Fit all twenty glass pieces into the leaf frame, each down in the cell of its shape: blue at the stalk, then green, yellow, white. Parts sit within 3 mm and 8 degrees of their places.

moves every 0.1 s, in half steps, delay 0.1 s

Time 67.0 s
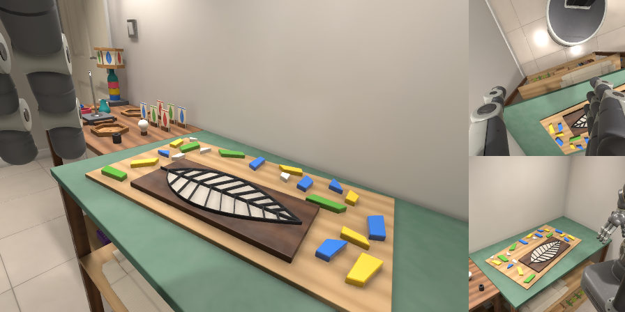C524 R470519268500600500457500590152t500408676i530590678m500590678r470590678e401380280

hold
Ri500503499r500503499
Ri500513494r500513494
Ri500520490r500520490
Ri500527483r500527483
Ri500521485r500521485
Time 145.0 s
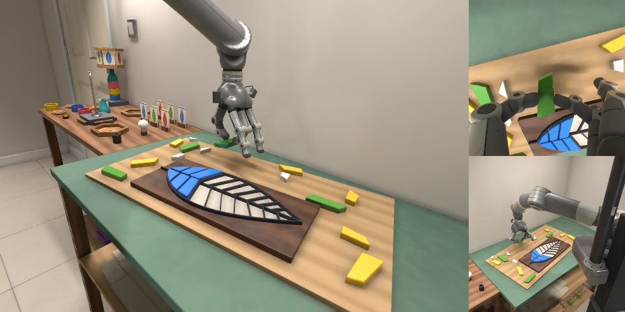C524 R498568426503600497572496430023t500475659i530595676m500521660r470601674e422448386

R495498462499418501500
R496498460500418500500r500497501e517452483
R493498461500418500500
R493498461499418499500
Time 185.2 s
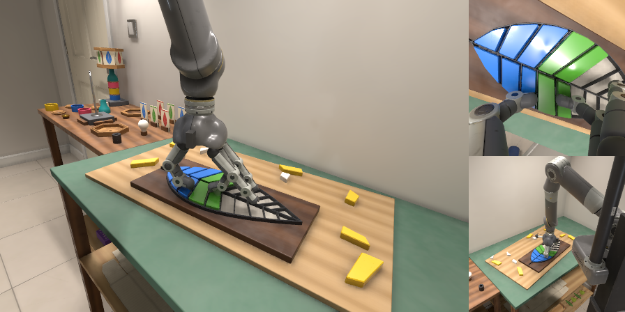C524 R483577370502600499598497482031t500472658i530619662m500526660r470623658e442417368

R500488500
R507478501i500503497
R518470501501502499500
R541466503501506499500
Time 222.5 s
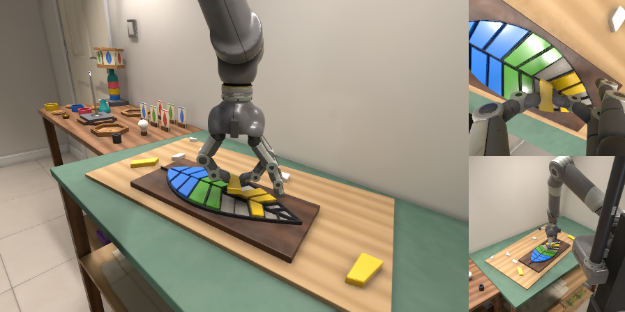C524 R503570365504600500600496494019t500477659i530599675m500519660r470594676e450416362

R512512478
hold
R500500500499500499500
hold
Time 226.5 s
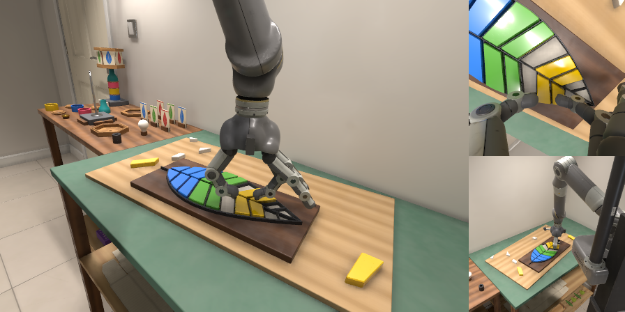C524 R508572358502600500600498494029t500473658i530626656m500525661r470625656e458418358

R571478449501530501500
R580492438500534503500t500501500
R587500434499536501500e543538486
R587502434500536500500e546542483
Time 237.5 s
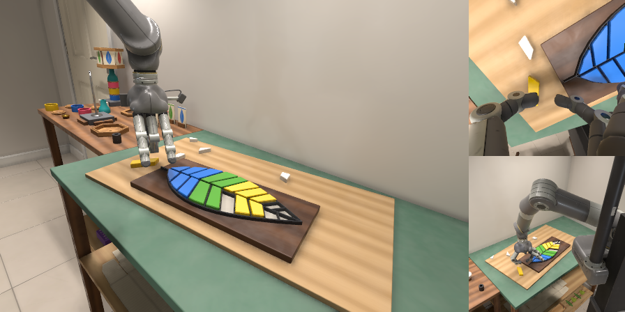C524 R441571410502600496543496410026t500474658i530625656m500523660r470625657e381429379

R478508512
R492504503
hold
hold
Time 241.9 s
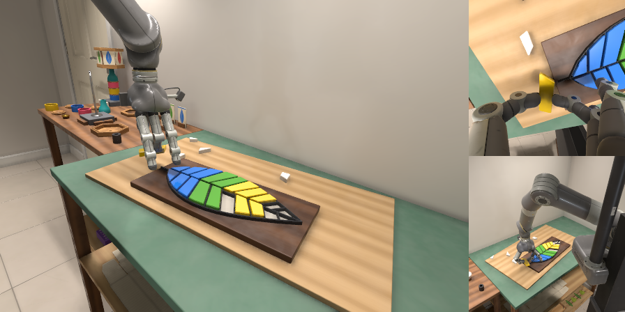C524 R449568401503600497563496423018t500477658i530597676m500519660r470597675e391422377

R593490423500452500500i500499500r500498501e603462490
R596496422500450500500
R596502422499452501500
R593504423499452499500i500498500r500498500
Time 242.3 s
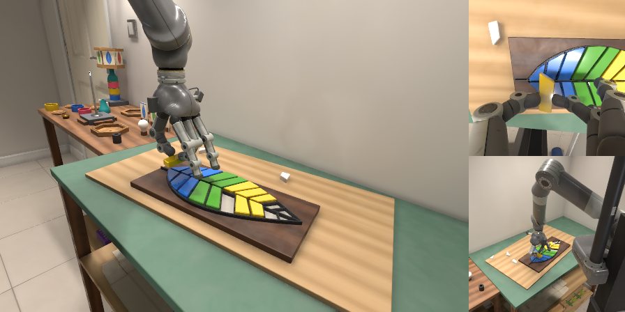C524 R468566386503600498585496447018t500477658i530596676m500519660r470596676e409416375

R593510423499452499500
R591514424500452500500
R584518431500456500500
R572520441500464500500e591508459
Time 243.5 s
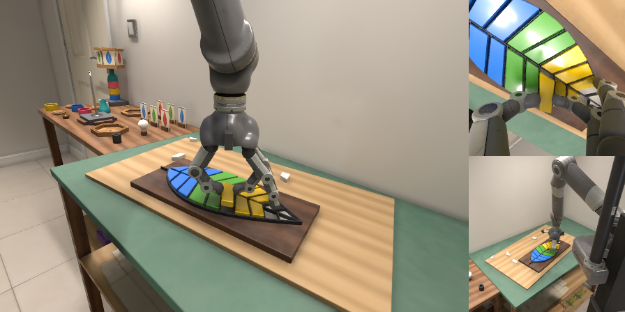C524 R498573361504600500600496499018t500477658i530596676m500519660r470596676e452415360

Ri500511494r500511494
Ri500511493r500511493
Ri500511493r500511493
Ri500511493r500511493
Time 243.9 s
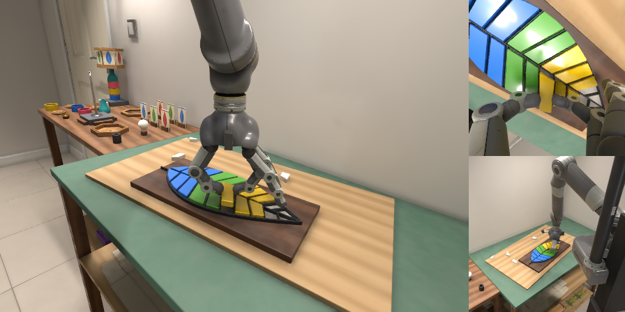C524 R498573361504600500600496499018t500477659i530608669m500519660r470608669e452415360

Ri500510493r500511492
Ri500509493r500509493
hold
hold
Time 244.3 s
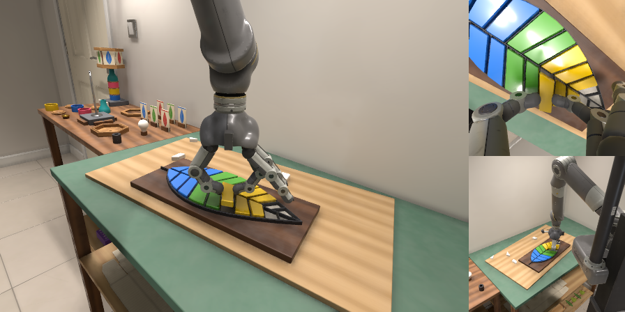C524 R498573361504600500600496499018t500477659i530621660m500519660r470621660e452415360

R500504500
R501508501
R501512501
R500512500
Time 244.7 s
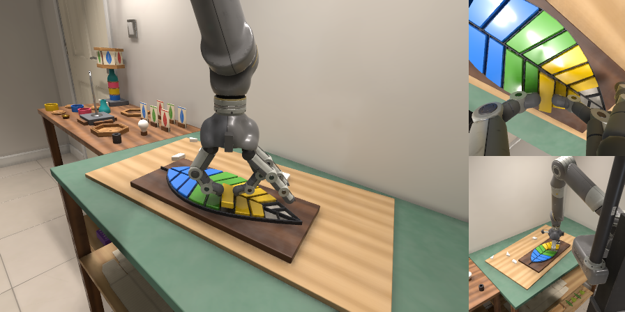C524 R498574361504600500600496499018t500477659i530622658m500519660r470622658e453416361

R500512500
R501510499
R501508499
R500506500
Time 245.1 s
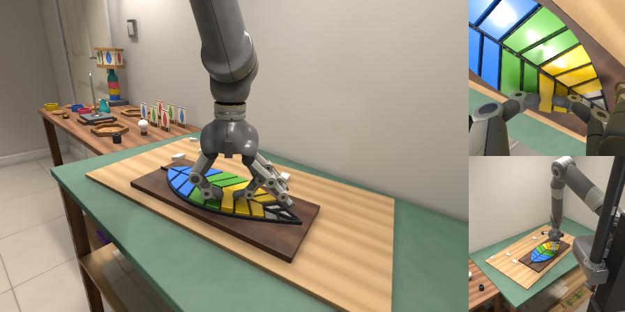C524 R498577361504600500600496499018t500477659i530622658m500519660r470622658e454418361

hold
hold
Rt500510495i500502498m500485492r500502498
Rt500503499i500501499m500494498r500501499
Rt500499500i500499500m500501500r500499500
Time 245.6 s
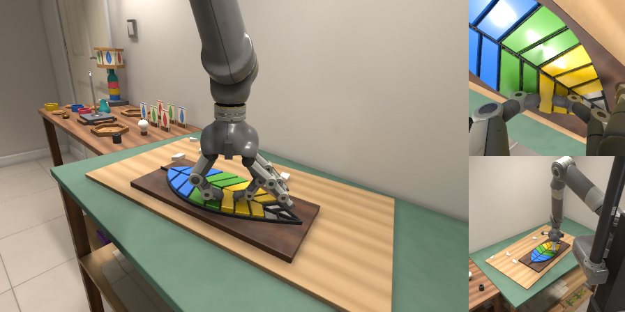C524 R498577361504600500600496499018t500477659i530624657m500519660r470624657e455418361

Rt500497500i500499501m500502500r500499501
Rm500503500
Rt500497500
hold
R501492501t500498501
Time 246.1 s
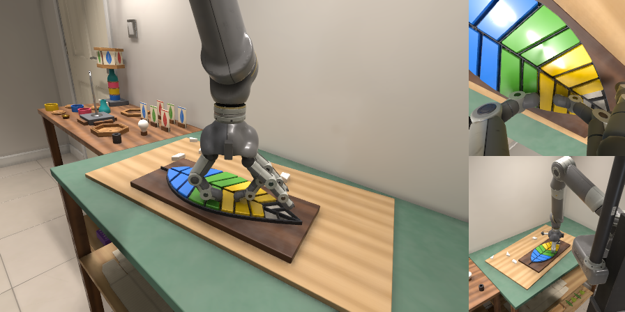C524 R498577361504600500600496499023t500475658i530623658m500521661r470623658e455418361

R500482503
R495472511500496500500t500501500i500501500r500501500
R491468524500492500500i500501499r500501499
R483466550500484500500i500501499m500500499r500501499
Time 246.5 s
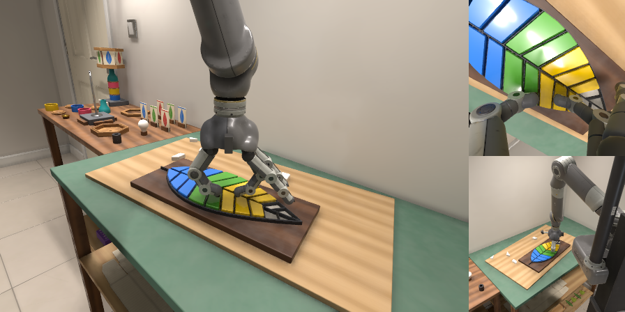C524 R498574362504600500600496500025t500474659i530623658m500522661r470623658e452416361

R475466573500476500500
R468476591499472499500r500501499e434500534
R463486603499468499500e436512538
R462494607500466500500e444518535
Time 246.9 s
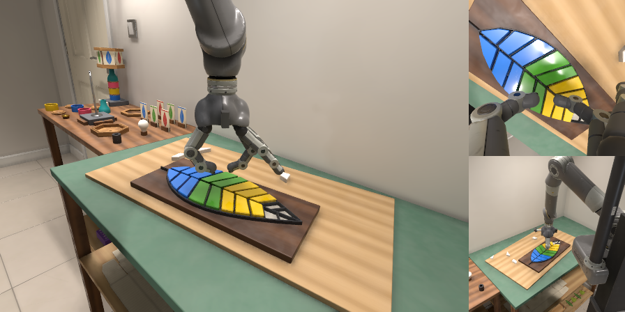C524 R492567380504600501598496520023t500475658i530624657m500522660r470624657e437414368

R462500607500466500500
R463500606500466500500
R463500606500466500500
R465500607503466500500
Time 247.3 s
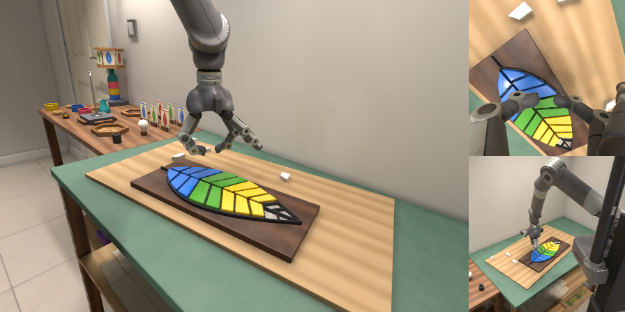C524 R484566401504600501591496542023t500475658i530624657m500522660r470624657e429418373

R462500607503466500500
R462498607501466499500e474538525
R462500607500466500500e474544525
R463502606501466501500e484548523
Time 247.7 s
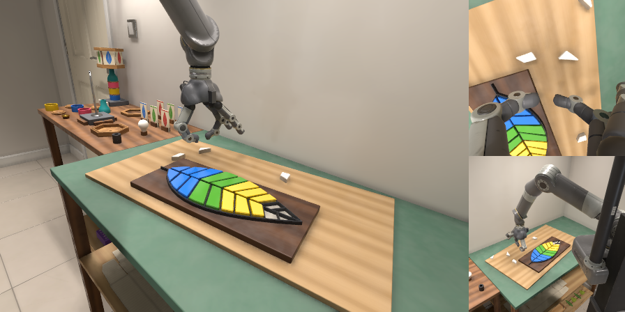C524 R475566428504600502574496567023t500475658i530624657m500522660r470624657e422428380

R463504606503466500500
R463510606503466500500
R465516604503466500500
R469520594501470499500
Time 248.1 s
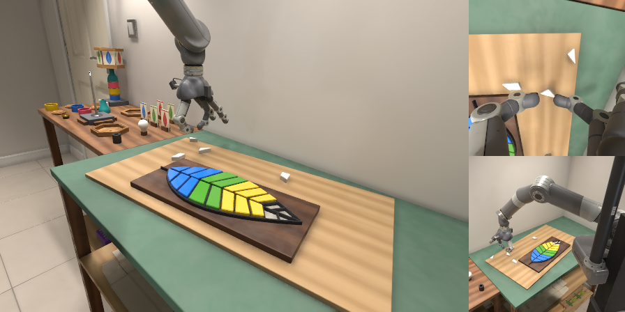C524 R466568452502600503554496584023t500475658i530624657m500522660r470624657e420442385

R472522581503476500500
R482518557503482500500
R491514533503490500500
R496506516501496501500
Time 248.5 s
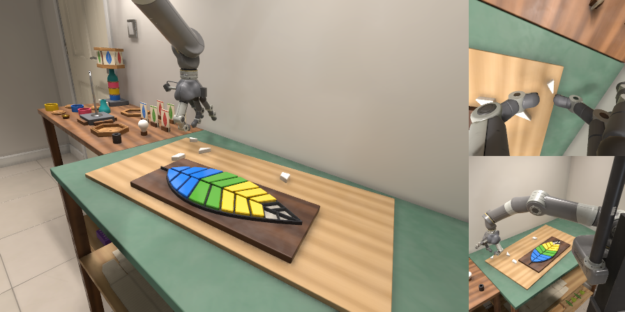C524 R461572467502600503539496592023t500475658i530624657m500522660r470624657e422455387

hold
hold
R501500499
hold
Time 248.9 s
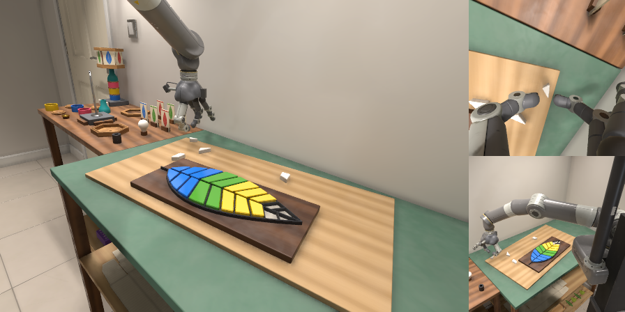C524 R460573469502600504537496593023t500475658i530624657m500522660r470624657e423458387

hold
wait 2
R500506500
R501514499
R501522499
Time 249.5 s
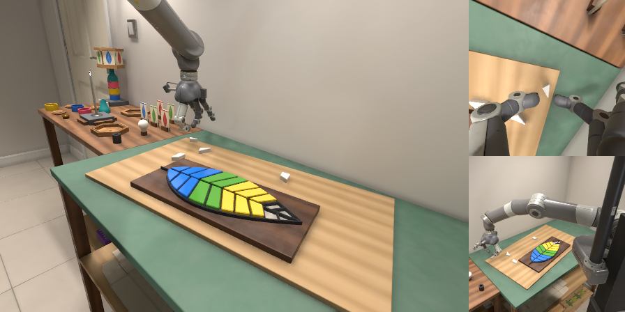C524 R460573469502600504537496593023t500475658i530624657m500522660r470624657e423459387

R501524499
R501528499
R501526501
R500522500
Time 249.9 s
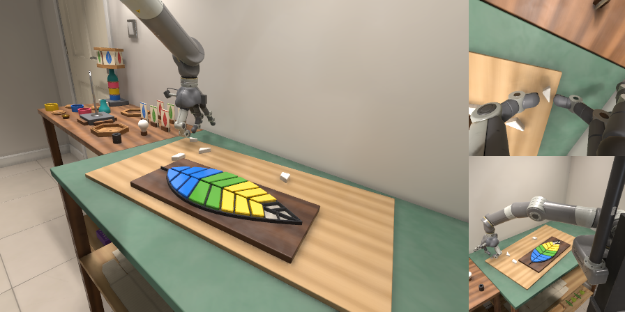C524 R461579469502600504538496593023t500475658i530624657m500522660r470624657e424463387

R500514500
hold
R500502500
hold
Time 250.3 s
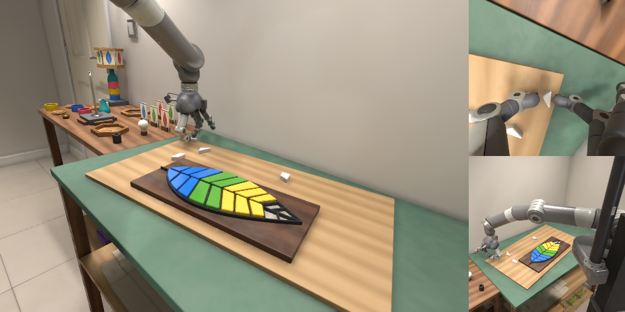C524 R461582469502600504538496593023t500475658i530624657m500522660r470624657e425467387

hold
Rt500505499m500496500
Rm500495500
hold
Rt500504500m500495500
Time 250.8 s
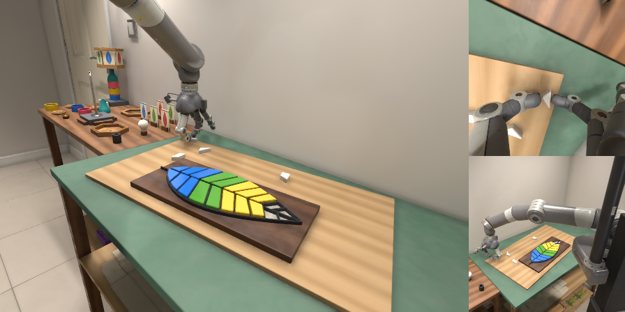C524 R461582469502600504538496593016t500479658i530624657m500518660r470624657e425467387

Rm500495500
Rt500503500m500495500
Rt500504500m500495500
Rt500501499m500497499
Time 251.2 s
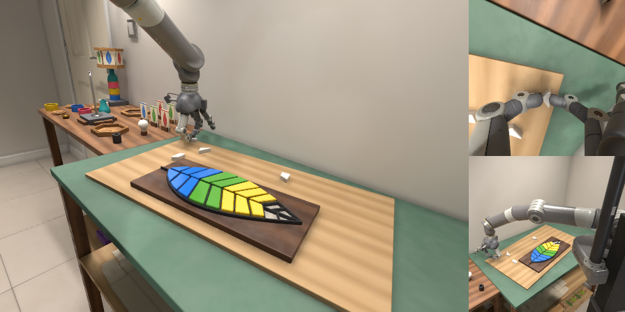C524 R461582469502600504538496593009t500482659i530624657m500514661r470624657e425467387

Rt500505496i500496504m500490494r500496504
Rt500509494i500493506m500484489r500493506
R500498500t500511493i500493506m500482488r500493506
R500492500t500513493i500492506m500480488r500492506
R500482500i500492506r500492506
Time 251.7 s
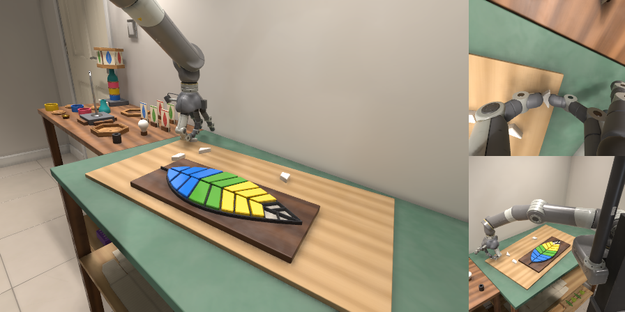C524 R461582469502600504538496593009t500481658i530618663m500513660r470618663e425467387

R499472499i500492506r500492506
R500462497i500492505m500481489r500492505
R507458487i500492505r500492505
R515460473t500514491i500492505r500492505
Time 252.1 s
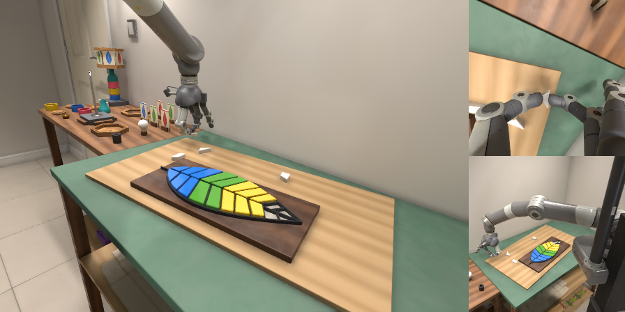C524 R461575469502600504537495593008t500481659i530608670m500512660r470608670e424461387

R528466450500502500500i500492504r500492505e493428490
R541470428500504500500
R550468410500504500500
R558466398500504500500i500496502r500499500
